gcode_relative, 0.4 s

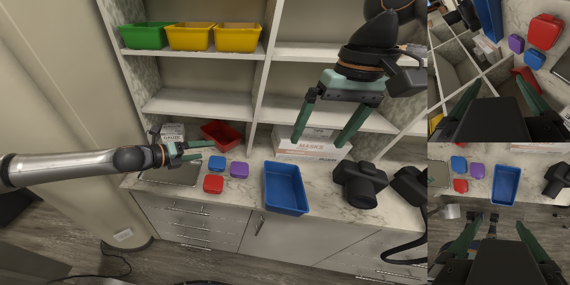R 409 -169 346, 0 0 -100, 0 -100 0, 80. L 489 103 195, 62 -69 -36, 11 53 -84, 80. Camera 123 13 564, 74 12 -66, 15 -99 0

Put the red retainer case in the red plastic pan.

T2 G91 G1 X4.1 Y2.4 Z-6.1 A-2.5 B22.1 C12.6 S80.0
